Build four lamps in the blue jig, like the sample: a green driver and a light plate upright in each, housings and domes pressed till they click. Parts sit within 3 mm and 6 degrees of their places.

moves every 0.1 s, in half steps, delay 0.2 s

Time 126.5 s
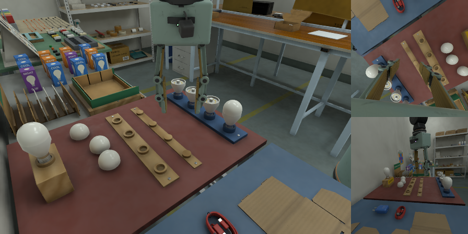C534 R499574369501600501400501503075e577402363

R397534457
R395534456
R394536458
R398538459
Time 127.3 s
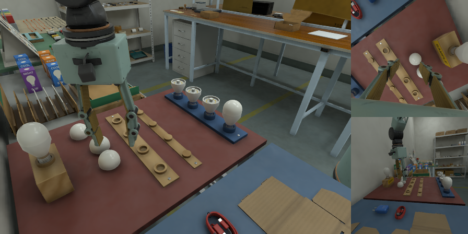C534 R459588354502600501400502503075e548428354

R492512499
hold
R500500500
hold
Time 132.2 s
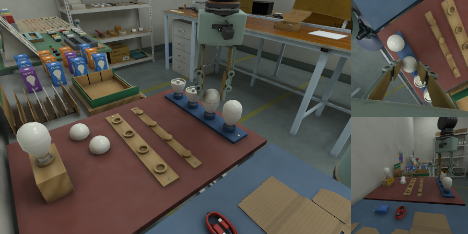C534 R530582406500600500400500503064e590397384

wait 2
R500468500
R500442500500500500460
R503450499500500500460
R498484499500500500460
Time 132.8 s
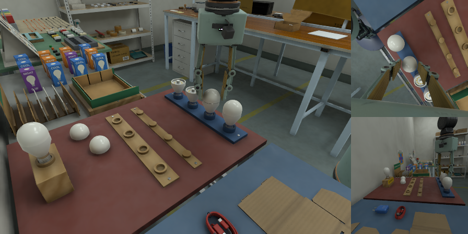C534 R530578406500600500400500503064e594394382

R497502501498500499462
hold
R500500500500500500500
hold
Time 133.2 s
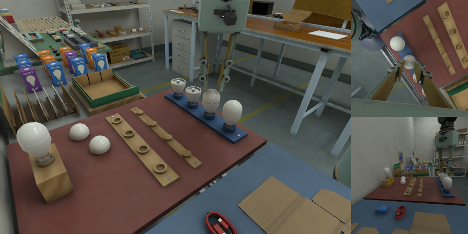C534 R530573406499600500400499503024e596393382

hold
hold
hold
hold
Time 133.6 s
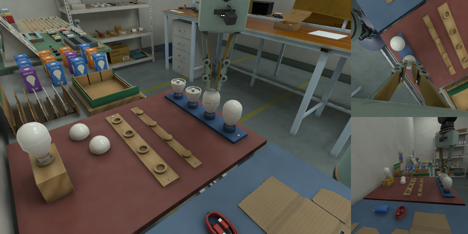C534 R530573405499600500400499503020e596393382

R500510500
R500516500
R500520500
R500522500
R500526500
R500530500
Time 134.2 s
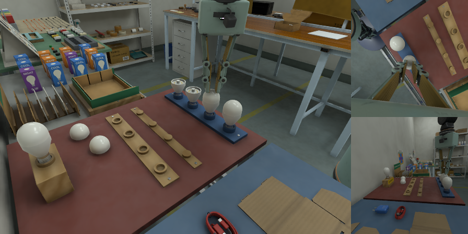C534 R530575405499600500400499503020e595394382

hold
hold
R500512500
R496492499500500500540
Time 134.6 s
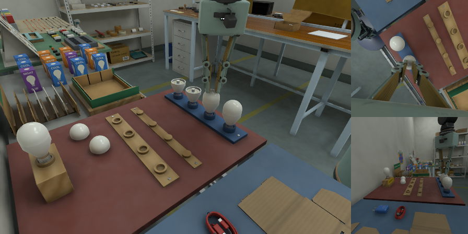C534 R530575405499600500400499503020e595394382

R480464490500500500540
R460444481500500500540
R433464468500500500540
R410500462500500500540
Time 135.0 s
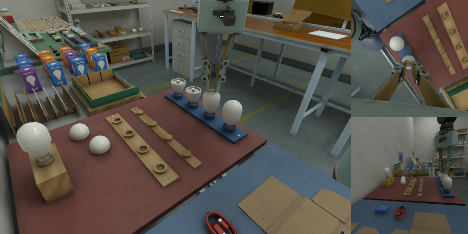C534 R528570404499600500400499503024e597392380

R397522455498500499531
R398526453
R400528454
R400528454
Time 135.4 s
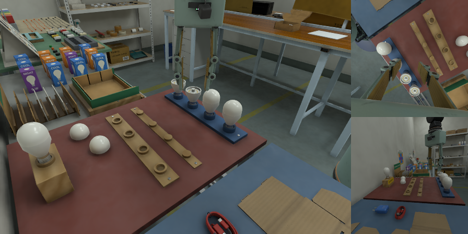C534 R512569397501600500400501503073e588397377

R399528456
R399528456
R400528454
R400528454
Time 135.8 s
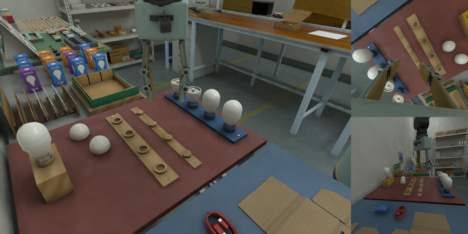C534 R489576387502600500400502503075e568410372

R400526454
R397528455
R399528456
R401530456
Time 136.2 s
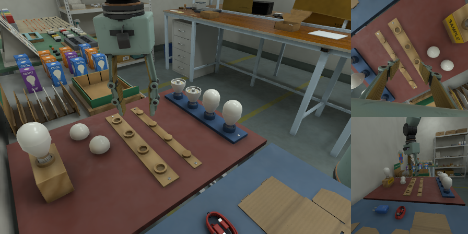C534 R468581378502600500400502503075e554422367

R414532461
R431532468
R458528482
R480522490
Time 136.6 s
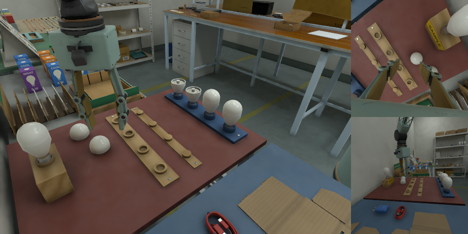C534 R449588369502600500400502503075e542435363

R496512499
hold
hold
hold
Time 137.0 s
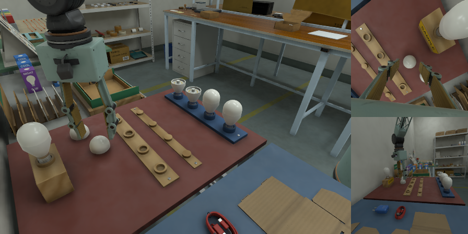C534 R445592367500600500400500503075e540437362

hold
R498520499
R498542499
R498550499
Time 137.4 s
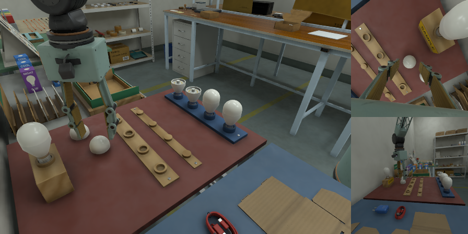C534 R445591368499600499400500503075e540437363

R500540500500500500478
R500524500
R499514502
hold
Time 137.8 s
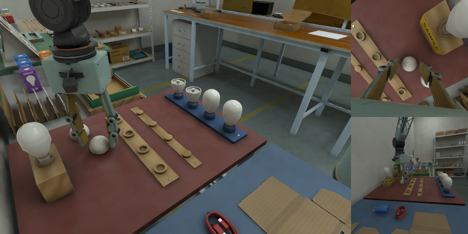C534 R445601367500600499400500503075e536442363

R500500500
hold
hold
hold
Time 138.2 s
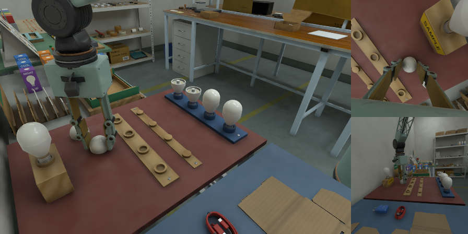C534 R444601368500600499400500503055e536442363

R507484505
R517466513
R538452529
R558456545
R576460560
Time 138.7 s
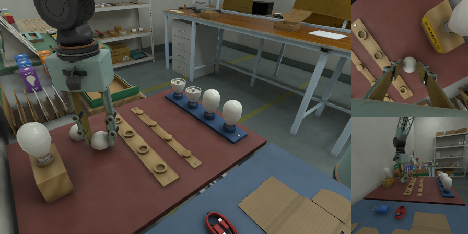C534 R448596370499600500400499503055e540437364

R584464568501500498500
R589468570
R588472572
R590472572
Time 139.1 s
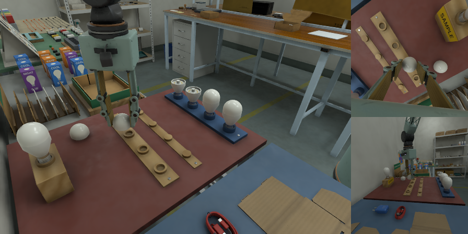C534 R465588383498600500400498503055e553423372

R589474570
R589472570
R590472572
R590472572
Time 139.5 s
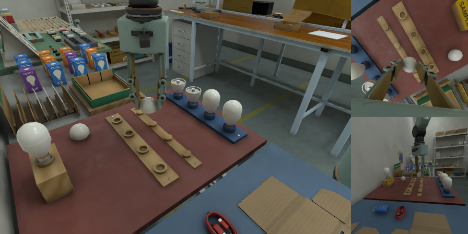C534 R482583396498600499400498503055e563415378

R588474572
R589478570
R589482570
R579494564
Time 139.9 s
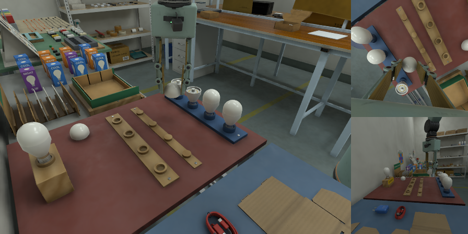C534 R500577411498600499400498503055e576406385

R562508551
R537518531
R517522513
R503516503
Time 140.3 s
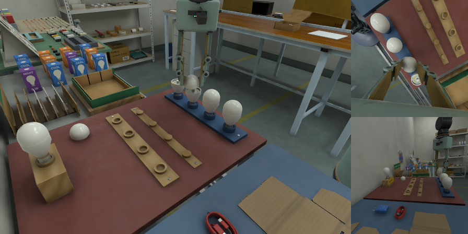C534 R516577423498600499400498503055e586401393

hold
hold
hold
R499500502
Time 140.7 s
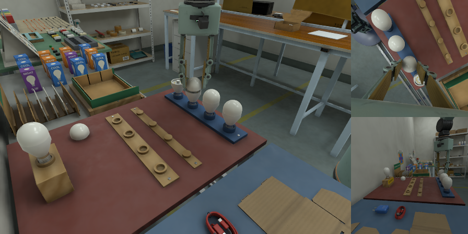C534 R517579423500600500400500503055e585402393

hold
R499500502
R499500502
hold
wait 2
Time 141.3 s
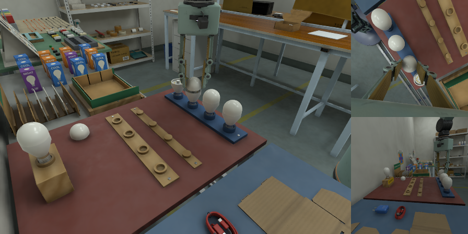C534 R517579424500600500400500503055e584403393

R500504500
R499510497
R499512497
R501510498500500500509
R502506501
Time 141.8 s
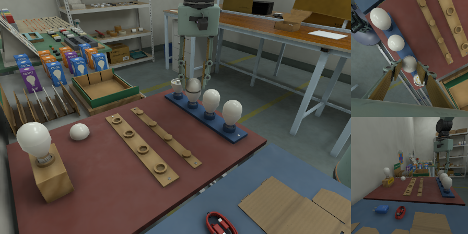C534 R517581423500600500400500503055e584403394

hold
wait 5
R501500498
hold
hold
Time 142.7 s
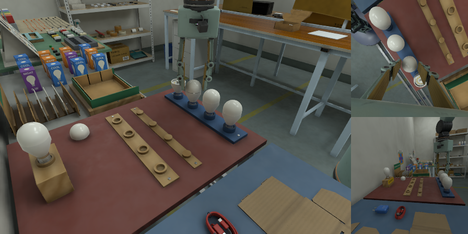C534 R517582423500600500400500503064e583404394

hold
R500468500
R498442499500500500460
R500450500500500500460
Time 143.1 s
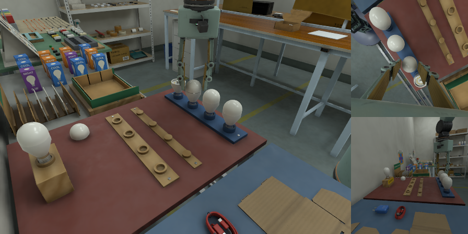C534 R517581423500600500400500503064e584403393

R499484502500500500460
R499502502500500500460
hold
hold
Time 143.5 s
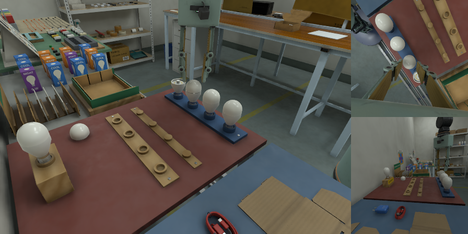C534 R516574423499600500400499503047e588400391

hold
hold
R500508500
R500516500
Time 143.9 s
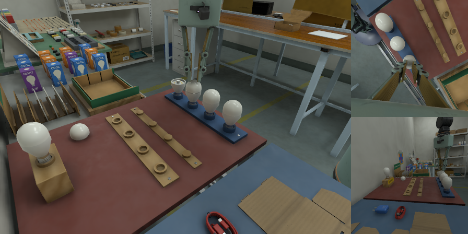C534 R517573423499600500400499503020e588400391

R498522499
R500522500
R500526500
R500530500
